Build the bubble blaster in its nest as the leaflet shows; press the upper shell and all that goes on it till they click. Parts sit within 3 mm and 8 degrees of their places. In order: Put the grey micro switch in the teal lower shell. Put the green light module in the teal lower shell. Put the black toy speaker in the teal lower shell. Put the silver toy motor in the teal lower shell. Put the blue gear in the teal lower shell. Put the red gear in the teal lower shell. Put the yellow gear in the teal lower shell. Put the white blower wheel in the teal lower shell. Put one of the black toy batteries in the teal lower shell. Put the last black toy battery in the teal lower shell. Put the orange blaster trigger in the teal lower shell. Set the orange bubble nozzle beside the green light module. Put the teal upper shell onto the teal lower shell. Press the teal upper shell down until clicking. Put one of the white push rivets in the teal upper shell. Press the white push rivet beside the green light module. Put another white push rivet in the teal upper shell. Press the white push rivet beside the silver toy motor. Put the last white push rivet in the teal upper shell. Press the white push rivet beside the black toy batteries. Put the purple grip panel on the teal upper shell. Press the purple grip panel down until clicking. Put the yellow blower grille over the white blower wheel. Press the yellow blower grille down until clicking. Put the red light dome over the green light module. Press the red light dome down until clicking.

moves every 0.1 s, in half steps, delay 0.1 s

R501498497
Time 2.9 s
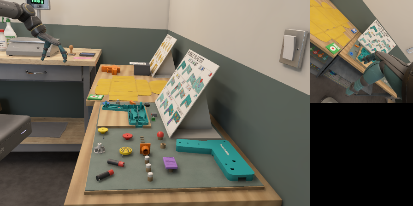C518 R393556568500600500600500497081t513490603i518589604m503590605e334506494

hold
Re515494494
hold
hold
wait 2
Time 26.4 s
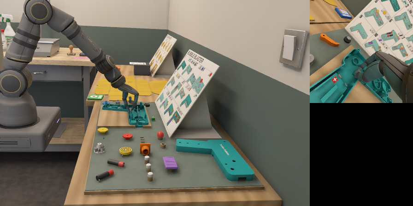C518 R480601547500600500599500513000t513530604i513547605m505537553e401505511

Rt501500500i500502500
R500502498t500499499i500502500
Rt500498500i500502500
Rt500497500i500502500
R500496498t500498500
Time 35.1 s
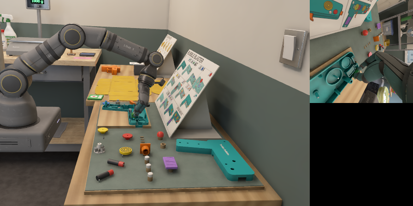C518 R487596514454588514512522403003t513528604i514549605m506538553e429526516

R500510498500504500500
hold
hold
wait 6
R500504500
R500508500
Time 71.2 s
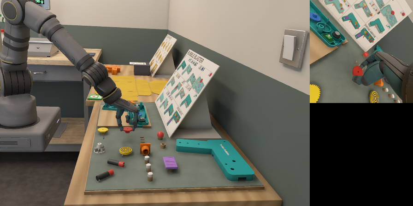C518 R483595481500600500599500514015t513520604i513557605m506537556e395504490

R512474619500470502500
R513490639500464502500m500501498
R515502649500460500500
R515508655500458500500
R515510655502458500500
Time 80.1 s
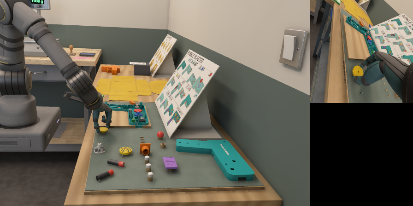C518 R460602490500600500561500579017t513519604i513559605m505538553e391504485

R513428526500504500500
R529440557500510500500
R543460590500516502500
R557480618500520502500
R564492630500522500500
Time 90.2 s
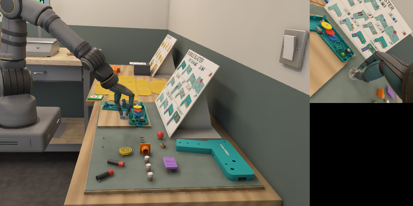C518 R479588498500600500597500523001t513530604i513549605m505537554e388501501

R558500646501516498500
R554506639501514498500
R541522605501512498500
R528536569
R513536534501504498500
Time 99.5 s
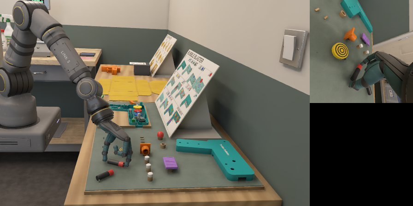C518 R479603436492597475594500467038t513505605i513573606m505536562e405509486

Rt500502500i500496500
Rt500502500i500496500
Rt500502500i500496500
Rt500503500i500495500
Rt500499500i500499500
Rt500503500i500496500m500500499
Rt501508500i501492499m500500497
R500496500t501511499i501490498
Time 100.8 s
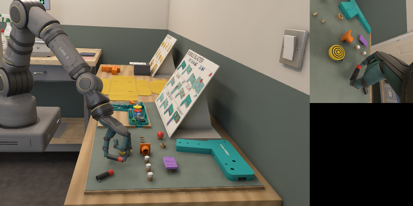C518 R479598436492597475594500467030t513508605i513565605m505537557e402508486

R499458620500492502500
R499480651500490500500m500500498
R499492665500490500500
R496498670502490500500
R494502673502490500500m500501499
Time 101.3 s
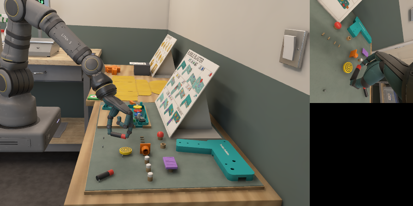C518 R479590457492596475596500471030t513509605i513565605m505537554e394503497

R490502674502490500500
R488502672500490500500
R484502671500490500500
R479500670500490500500
R473502672500490502500
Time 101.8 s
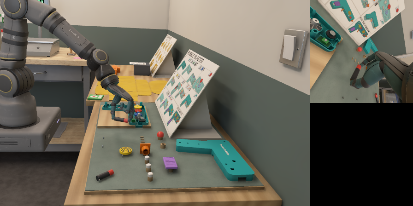C518 R477590490494597474597500478030t513509605i513565605m505538553e388501504

R471500670502490501500
R465502670502490501500
R462500668502490500500
R458500667500488500500
R457502666500488500500
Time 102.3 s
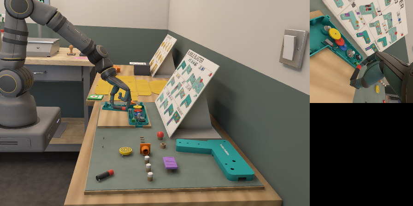C518 R471590523496597474599500484030t513509605i513565605m505538553e388501508

R459510657500490500500
R462522642502492501500e563518527
R472538602502494501500e564520523
R482548560
R492540527
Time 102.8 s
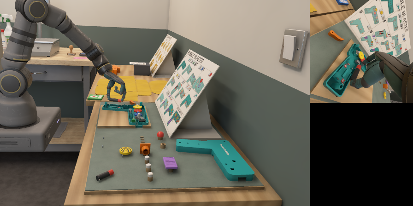C518 R464593552497597474600500490030t513509605i513565605m505538553e397504513

hold
hold
hold
hold
hold
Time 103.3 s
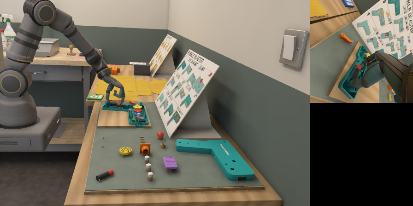C518 R462598555497597475600500491030t513509605i513565605m505538553e402506514

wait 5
R501500498
hold
hold
R501498498
R501498498
hold
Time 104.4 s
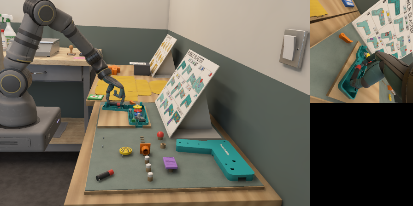C518 R463598555497597475600500491030t513509605i513565605m505538553e402506514

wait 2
R501498498499500496500
R503498497499502494500
hold
R501502498
R501506498
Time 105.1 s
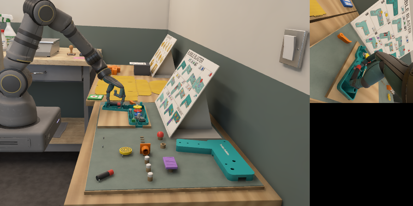C518 R463598555499597474600498491030t513509605i513565605m505538553e401506514

R500508498
hold
hold
hold
hold
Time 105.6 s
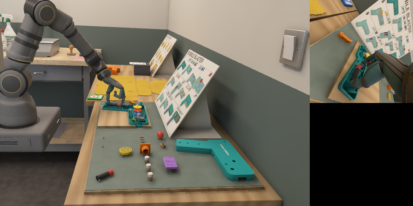C518 R463599555500597474600498490030t513509605i513565605m505538553e402506515

hold
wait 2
R501500498t500506500i500495500
Rt500501500i500499500
R500502498t500499500i500501500
R498502499t500498500i500501500
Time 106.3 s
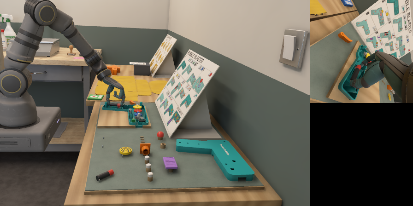C518 R463599555500597474600498490032t513508605i513566606m505538553e402506515

Rt500498500i500502500
R498496499t500497500i500503500
R498472499t499496500i500503500
R500442494500498500500t499495500
R508418475500494500500
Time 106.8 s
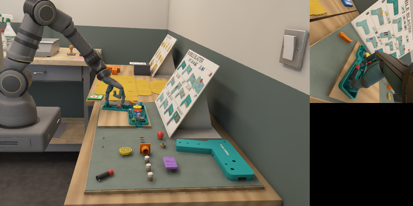C518 R462598555500597474600498490037t513505605i512570606m505538553e402506515

R515410447500490500500t498494499i500506499m500499502
R528432408500482502500t499498500i500505500m500500505
R536460375500476502500t500501500m500499506
R545484352500472502500m500500505
R547498342500470500500m500500504
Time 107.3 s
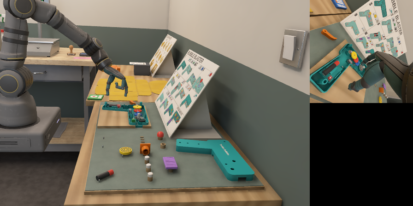C518 R467585541501597474600499500043t512501605i512575606m505537559e387501510

R548502337500470500500m500500503
R546504338500470498500t500501500
R539504346500472498500
R532504358500474498500
R526504366498476499500
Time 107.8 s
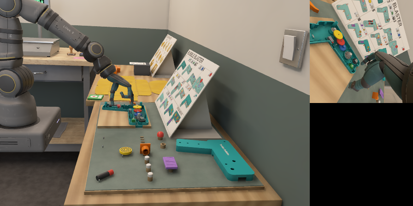C518 R475586512505597476598499519041t513503605i512575606m505536562e380501506

R521502373498476499500
R518504374498476499500
R514504367498476500500
R510504353498472499500
R507504341498470499500
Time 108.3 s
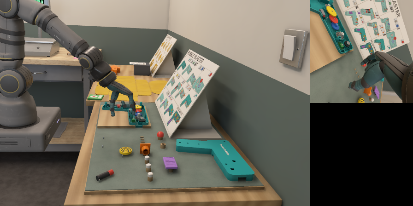C518 R479587487508597477594500534041t513503605i512575606m505536562e385501502

R501504335499468496500
R495504332499468496500
R488504330500468498500
R482504329498468499500
R480506330498468500500
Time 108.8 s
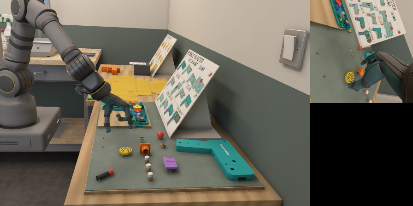C518 R479588456513597479585500552041t513503605i512575606m505536562e399504497

R476506333498470500500
R477508335500470500500e574576401
R478514355500474500500e558578403
R482526389500480500500
R489530431
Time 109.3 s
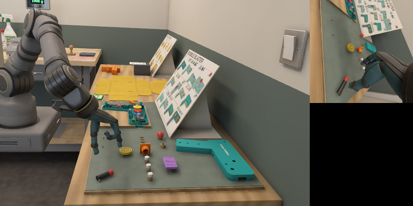C518 R475589425517597481574500568041t513503605i512575606m505536562e414516481

R493522465500494498500
hold
hold
hold
hold
hold
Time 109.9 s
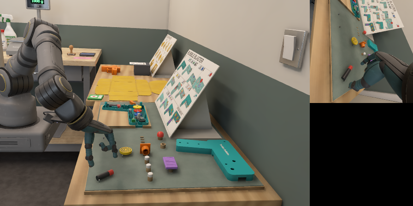C518 R474593418519597482571500570041t513503605i512575606m505536562e417522474

hold
hold
hold
hold
hold
R500500502
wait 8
R503518503500496502500
R505538505500494502500
R505552505
R503552503500496500500
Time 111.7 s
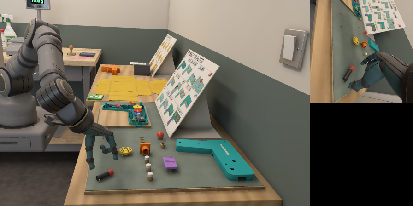C518 R474596419518597482570500572041t513503605i512575606m505536562e418523473

R500542502
R500532500t500502500i500499500
R500520500t500504500i500497500
Rt500504500
R500506502t500504500i500497500
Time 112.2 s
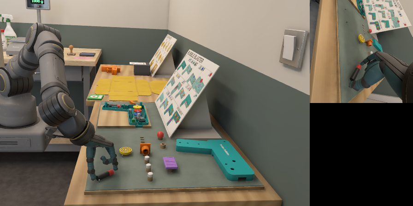C518 R474603419519597482569500573038t513505605i512574606m505536562e419526472

Rt500504500i500497500
Ri500497500
Rt500503500i500496500
Rt500504500
Rt500501500i500500499
Rt501504500i501496500m500500499
Rt501508499i501491499m500500497
Rt501510499i501489499
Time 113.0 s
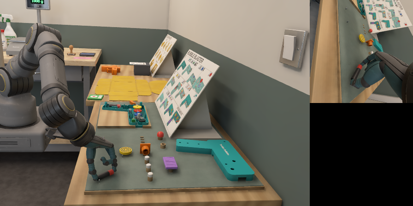C518 R474603419519597482569500573031t513510605i513569605m505537562e419526471

Rm500500497
R500496500t500512499i501488499m500500497
R500478500
R500458502i501489499m500500497
R501434512500494500500
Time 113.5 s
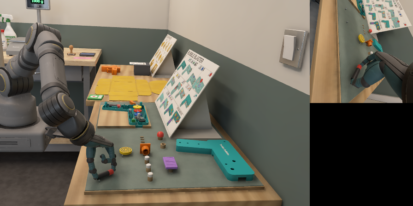C518 R474602419519597483569500572029t513511604i513568605m505537557e419526472

R499424529500484500500
R494438567500466500500m500500498
R489458604500448500500e485460547
R487482635500432500500e487460555
R485494652500424500500t501512499m500501499
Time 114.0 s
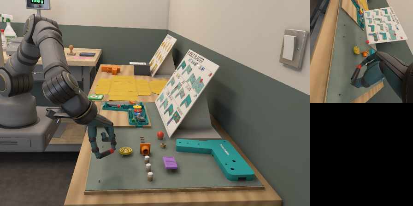C518 R473591430522597486555500583029t512511605i513568605m505537554e416520476

R484502659500418500500
R485504663500418500500
R485506663500416502500
R486506664500416502500
R485506663500416502500
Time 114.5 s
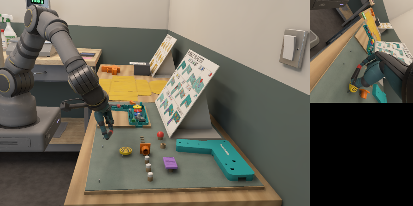C518 R470591460526597498506501600029t513511605i513568605m505538553e413513487

R485506663502418501500
R485504661502418501500
R485504661502418500500
R485504661500418500500
R487504660500418500500e507500552
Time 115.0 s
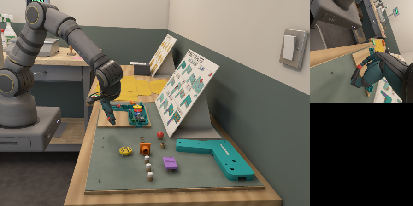C518 R467592491523597512453500588029t513511605i513568605m505538553e411510496

R487506662500418502500
R487506662500418502500
R487506662500420500500
R487504660502420500500
R487504660502420500500
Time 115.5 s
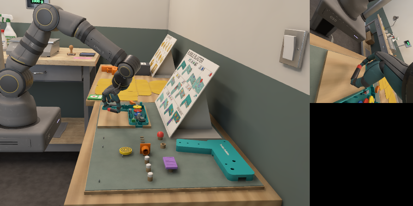C518 R464593523513597522414500551029t513511605i513568605m505538553e413510505

R489506651502424500500
R490518622500438500500
R493528586500456500500
R496526549
hold
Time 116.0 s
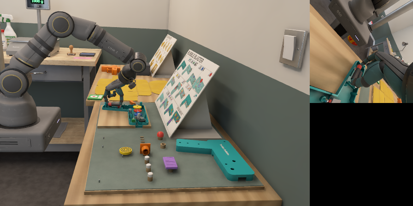C518 R462596547503597525401500511029t513511605i513568605m505538553e419516515

hold
hold
R500500500502500500500
hold
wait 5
R501498496
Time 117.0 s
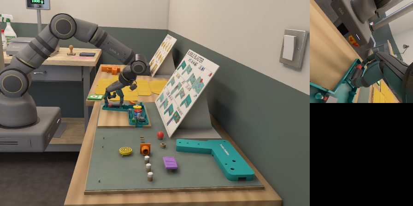C518 R462598549502597526400500508029t513511605i513568605m505538553e421517517

hold
hold
hold
Rt502512498
hold
hold
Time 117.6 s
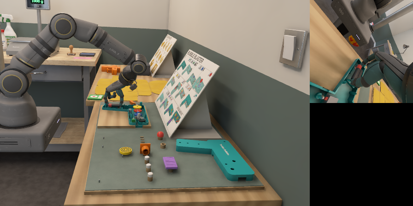C518 R462598549502597526400500508029t513511605i513568605m505538553e421517516

hold
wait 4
R500500498500498502500
R498500500
R498502500499496502500
R498504500
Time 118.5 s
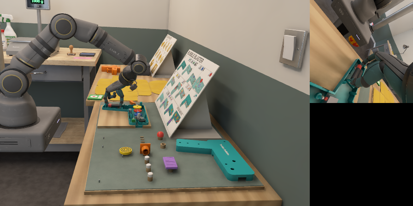C518 R462598549502597526400500507029t514511604i513568605m505538553e421517516

R500506498
R500508498500500500500
hold
hold
hold
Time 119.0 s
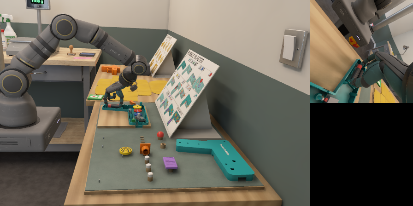C518 R461599549501597526400499506029t514511604i513568605m505538553e421518517

Rt500512499
hold
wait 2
R502498500
R502494500499500502500
hold
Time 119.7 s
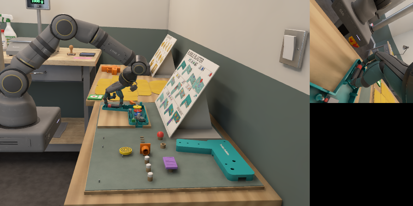C518 R461599549501597526400499506029t513511605i513568605m505538553e421518517

hold
hold
R500498498
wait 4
Rt499512498
hold
